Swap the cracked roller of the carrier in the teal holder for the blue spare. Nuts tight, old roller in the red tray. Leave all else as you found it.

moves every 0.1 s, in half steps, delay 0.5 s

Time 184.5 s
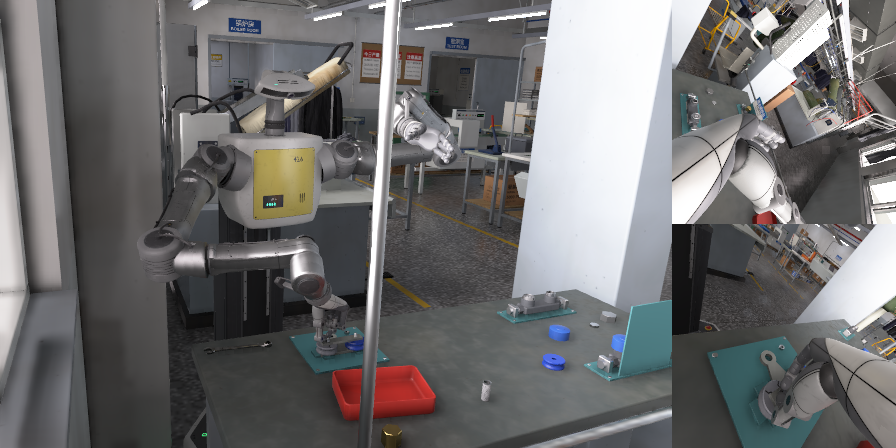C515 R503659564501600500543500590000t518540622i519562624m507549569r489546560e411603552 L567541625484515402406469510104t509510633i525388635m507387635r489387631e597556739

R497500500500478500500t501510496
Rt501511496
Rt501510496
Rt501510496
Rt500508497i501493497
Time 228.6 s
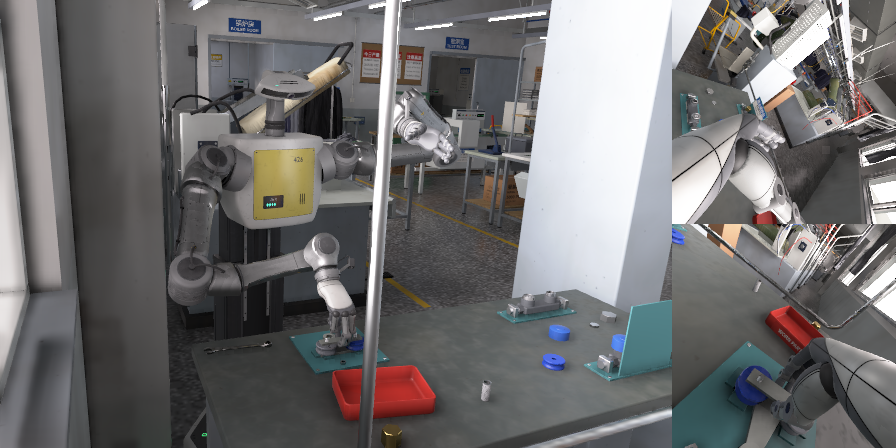C515 R512660567500600500543500410016t516532634i525565636m506565636r489546560e417623563 L567541625484515402406469510104t509510633i525388635m507387635r489387631e597556739

R497480500t501520494
R497482500t501520494
R497486500t501520494
R497490500t501520494
R497492500t500520494
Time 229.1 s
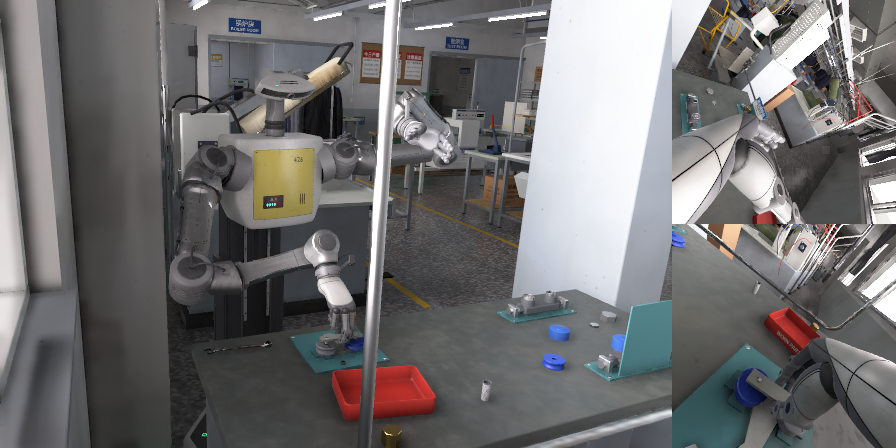C515 R512657567500600500543500410016t516532634i525565636m506565635r489546560e417622562 L567541625484515402406469510104t509510633i525388635m507387635r489387631e597556739

Rt500520494
Rt500520494
Rt500520494
Rt500520494
Rt500520494
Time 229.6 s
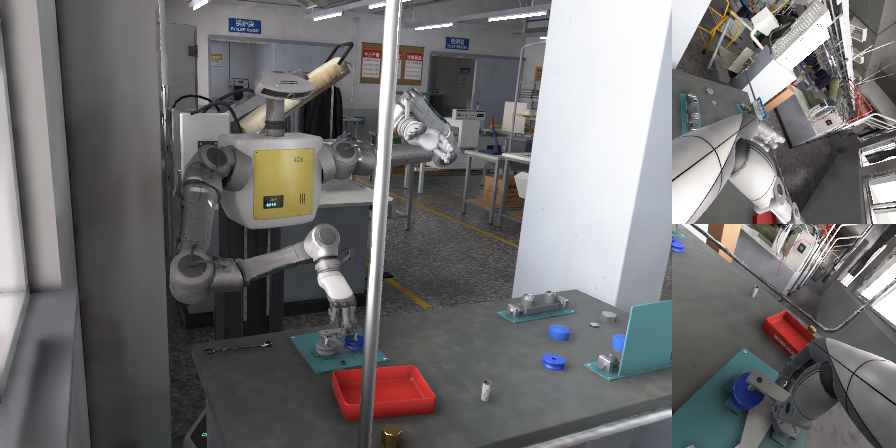C515 R512654567500600500543500410016t516532634i525565636m506565635r489546560e418621562 L567541625484515402406469510104t509510633i525388635m507387635r489387631e597556739

Rt500520494
Rt500520494m500490496
Rt500520494
Rt500520494 Li498500500m499510500r500504501
Rt500520494 Li495500500m498537491r499525499
Rt500520494 Li493500500m499558467r499561478
Rt500520494 Li494500500m501549451r500562450
Rt500520494 Lm501525461r502536445
Rt499520494 Lm501506483r502509465
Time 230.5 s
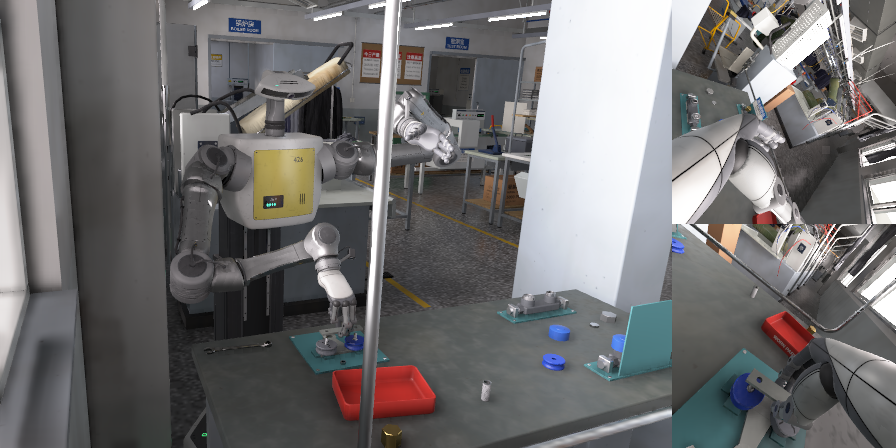C515 R512654567500600500543500410016t516532634i525565636m507565636r489546560e418621562 L567541625484515402406469510104t509510633i524387635m506390635r489388632e597556739

Rt499520494 Lm501502493
Rt499520494 Lm500500495r500500496
Rt499520494
Rt499520494 Lm500500498
Rt499520494
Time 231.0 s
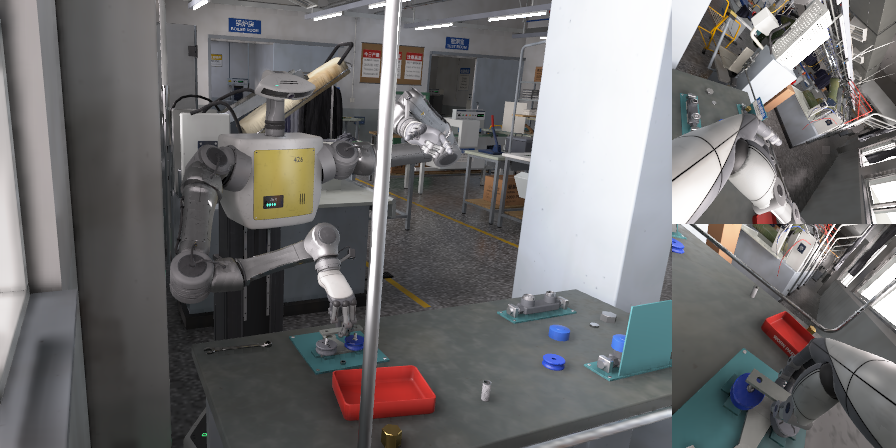C515 R512654567500600500543500410016t516532634i525565636m507565636r489546560e418621562 L567541625484515402406469510074t509510633i517388634m506452586r489457579e597556739

Rt499520494
Rt499520494
Rt499520494
R497496500t499520494
R497480500t499520494
R494462498t499520494e507480488
R480456480500506500500t499520494e491474483
R460460457500512500500t499520494
R440468434500520500500t499520494
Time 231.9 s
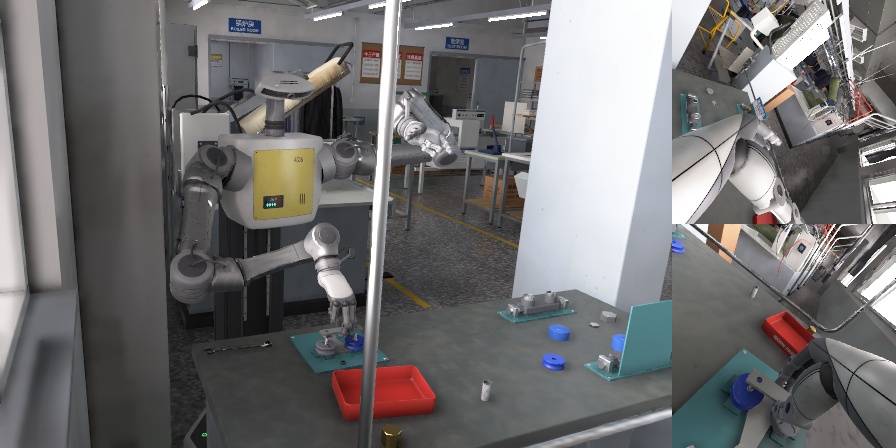C515 R512654567500600500543500410016t516532634i525565636m507565636r489546560e418621562 L567541625484515402406469510073t509510633i517388634m507453580r489457571e597556739

R423476419500524500500t499520494
R418478413500526500500t499520494e428472485
R420480414500526500500t499520494
R431482425499522502500t499520494i499490497
R445486440499518502500t499520494
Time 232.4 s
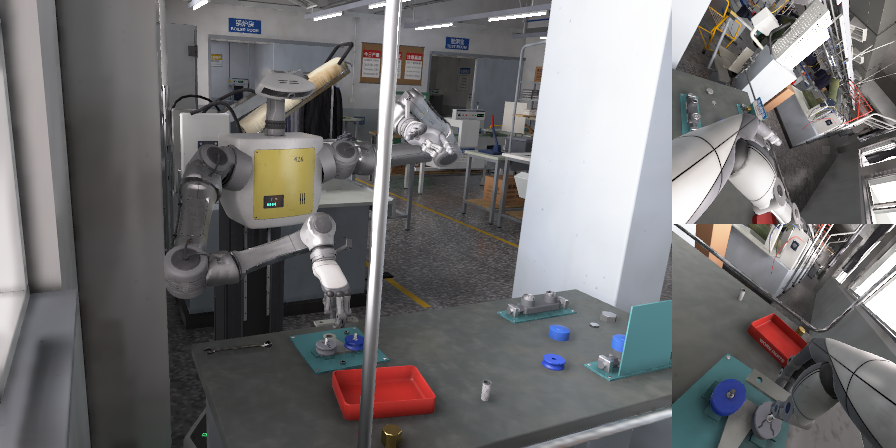C515 R507645561500600500538500407016t516532634i525565636m507565636r489546560e416617559 L567541625484515402406469510073t509510633i517388634m507453580r489457571e597556739

R462488461499512502500t499520494
R475492476500508500500t498520494
R488496489t498520494
R495498496t498520494
R497498500497500500500t498520494
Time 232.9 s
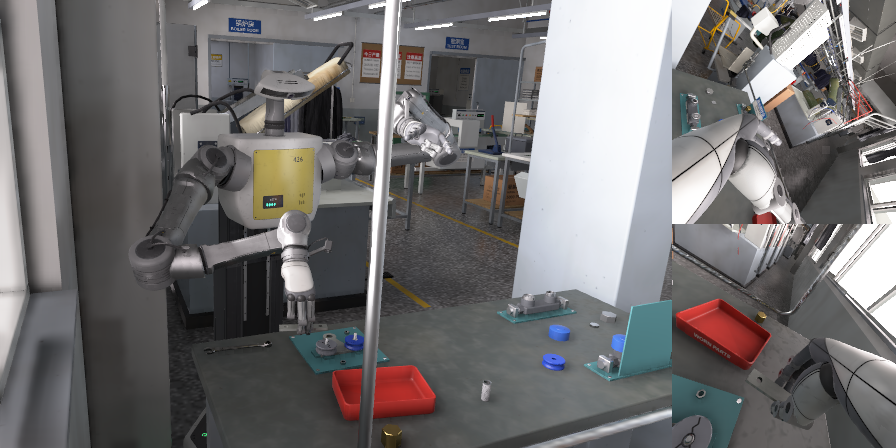C515 R486640539500600500516500401016t516532634i525565636m507565636r489546560e396610556 L566541625484515402406469510073t509510633i517388634m507453580r489457571e597556739

Rt498520494
Rt498520494
R499498502t498520494
Rt498520494
Rt498520494 L494500501500502500500
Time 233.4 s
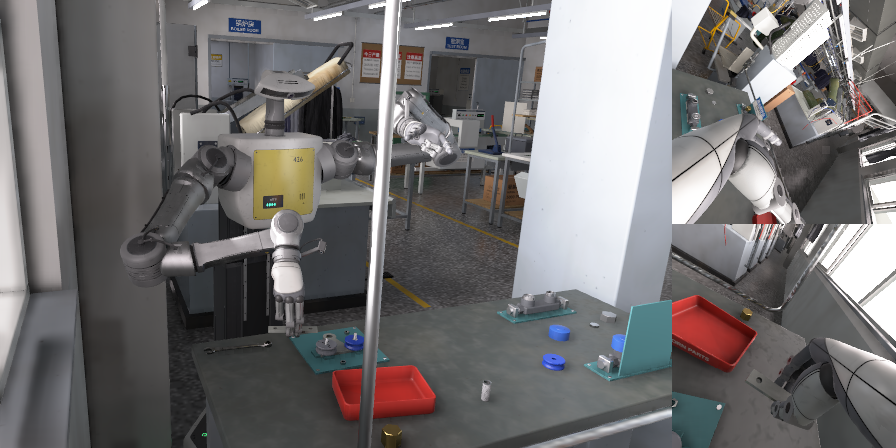C515 R483639535500600500512500401016t516532634i525565636m507565636r489546560e393609556 L567541625484515402406469510073t509510633i517388634m507453580r489457571e597556739

Rt498520494 L485506496502506504500
Rt498520494 L473514489504514508500
Rt498520494 L458522483506524512500e508524483
Rt498520494 L443526479507532518500e507526480
Rt498520494 L427526480506540525500e509534479
Rt498520494 L413522482506548532500e509544469
Rt498520494 L402512483501554538500e510554467
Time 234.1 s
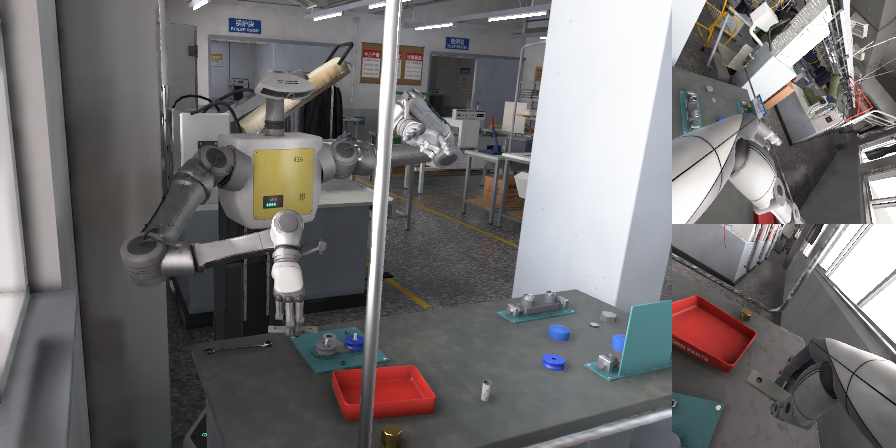C515 R483639535500600500512500401016t516532634i525565636m507565636r489546560e393609556 L565542624481516403407467513073t509510633i517388634m507453580r489457571e598557738

Rt498520494 L397498490496558545500e506562459
Rt498520494 L398476495491558551500e507568455
Rt498520494 L409454501487558560500e502572451
Rt498520494 L424432505481556568500e499578449
Rt498520494 L451414505476550575500e492580444
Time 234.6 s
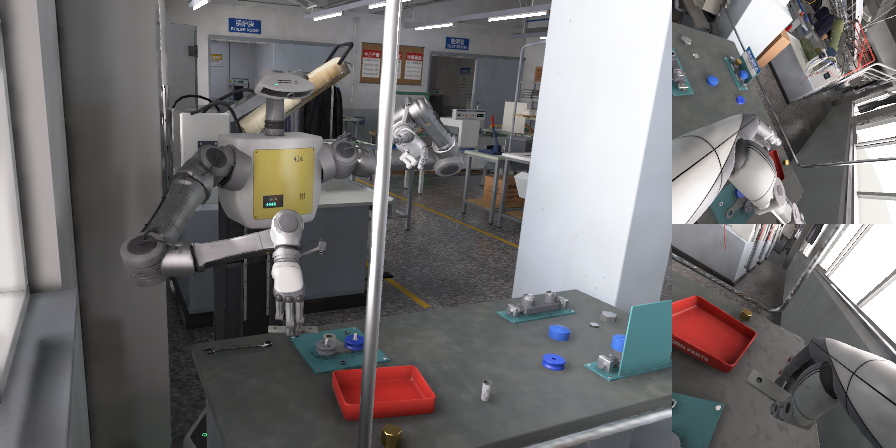C515 R483639535500600500512500401016t516532634i525565636m507565636r489546560e393609556 L543549619442510419429444543074t509510633i517388634m507453580r489457571e600567731

Rt498520494 L481402498475540579500e490584437
Rt498520494 L518402483477530583500e483586429
Rt498520494 L552416462482518587500e477588427
Rt498520494 L585440434491506591500e470588427
Rt498520494 L606480404505496592500e463586427
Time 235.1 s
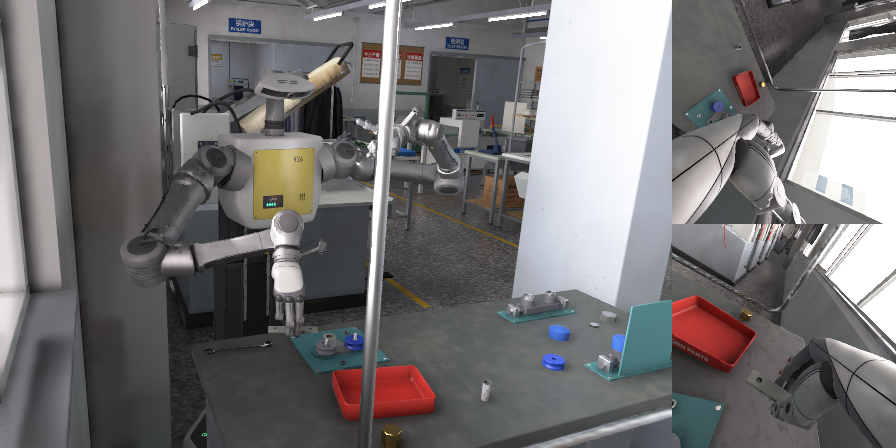C515 R483639535500600500512500401016t516532634i525565636m507565636r489546560e393609556 L521536620418468453487430570074t509510633i517388634m507453580r489457571e601579722

Rt498520494 L611530374522488587500e457584427
Rt498520494 L599584347539482580500e451578425
Rt498520494 L570634332555482570500e447572427
Rt498520494 L527684329570488556500e442568431
Rt498520494 L480722341581498542500e440562434
